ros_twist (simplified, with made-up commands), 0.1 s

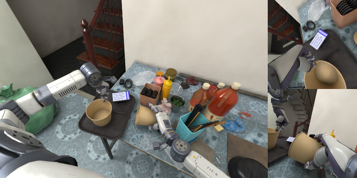R 488 126 84, 29 69 -66, 73 29 62, 96, tips 13 -5 124, 22 117 118, 0 96 128, -21 89 124, -32 100 105. L 468 400 106, -33 -10 -94, -91 -24 35, 0, tips 14 -39 124, 22 -49 125, 6 -50 124, -10 -43 56, -22 -42 51. Camera 122 36 688, 62 31 -72, 45 -89 0

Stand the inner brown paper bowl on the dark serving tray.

right_twist: {linear: {x: 0.000, y: 0.000, z: -0.011}, angular: {x: 0.00, y: 0.00, z: 0.00}}
right_gripper: {position: 0.081}
right_thumb: {thumb_x: 0.000, thumb_y: 0.000, thumb_z: 0.000}
right_index: {index_x: 0.000, index_y: 0.000, index_z: 0.000}
right_middle: {middle_x: 0.000, middle_y: 0.000, middle_z: 0.000}
right_ring: {ring_x: 0.000, ring_y: 0.000, ring_z: 0.000}
right_little: {little_x: 0.000, little_y: 0.000, little_z: 0.000}
left_twist: {linear: {x: 0.002, y: -0.003, z: -0.023}, angular: {x: 0.08, y: 0.04, z: 0.00}}
left_gripper: {position: 0.000}
left_thumb: {thumb_x: 0.000, thumb_y: 0.000, thumb_z: 0.000}
left_index: {index_x: 0.000, index_y: 0.000, index_z: 0.000}
left_middle: {middle_x: 0.000, middle_y: 0.000, middle_z: 0.000}
left_ring: {ring_x: 0.000, ring_y: 0.000, ring_z: 0.000}
left_little: {little_x: 0.000, little_y: 0.000, little_z: 0.000}
